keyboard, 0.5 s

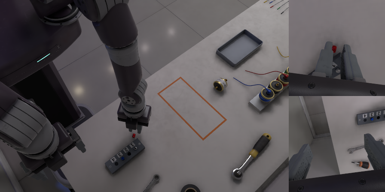R -203 588 157, 0 100 0, 77 0 63, 94. L -41 789 319, -1 100 -7, 97 0 -23, 19. Camera 1680, -1 87 49, 100 1 0

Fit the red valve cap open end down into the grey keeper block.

L> a4 f26 e1
